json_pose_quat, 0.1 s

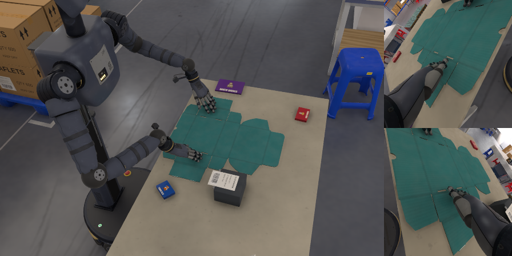R 402 -42 4, -11 -9 -99, 78 61 -15, 30, tips 56 104 74, 27 142 99, 4 155 100, -18 145 97, -40 123 85. L 380 365 5, -13 8 -99, -84 52 15, 30, tips 55 -104 75, 27 -141 100, 4 -156 99, -18 -145 98, -39 -121 88. Base. Camera 842 -994 1264, -25 66 -71, 96 29 -7
{"right": {"position": [0.402, -0.042, 0.004], "rotation": [0.031, -0.439, -0.896, 0.066], "gripper": 0.030, "thumb": [0.056, 0.104, 0.074], "index": [0.027, 0.142, 0.099], "middle": [0.004, 0.155, 0.100], "ring": [-0.018, 0.145, 0.097], "little": [-0.040, 0.123, 0.085]}, "left": {"position": [0.380, 0.365, 0.005], "rotation": [0.034, 0.485, -0.871, -0.068], "gripper": 0.030, "thumb": [0.055, -0.104, 0.075], "index": [0.027, -0.141, 0.100], "middle": [0.004, -0.156, 0.099], "ring": [-0.018, -0.145, 0.098], "little": [-0.039, -0.121, 0.088]}, "base": [0.000, 0.000, 0.000]}

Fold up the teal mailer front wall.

{"right": {"position": [0.401, -0.045, 0.000], "rotation": [0.033, -0.415, -0.906, 0.080], "gripper": 0.027, "thumb": [0.055, 0.104, 0.074], "index": [0.027, 0.143, 0.097], "middle": [0.005, 0.151, 0.104], "ring": [-0.018, 0.145, 0.098]}, "left": {"position": [0.355, 0.360, 0.000], "rotation": [0.045, 0.507, -0.857, -0.076], "gripper": 0.029, "index": [0.027, -0.144, 0.094], "middle": [0.006, -0.152, 0.104], "little": [-0.040, -0.122, 0.085]}}
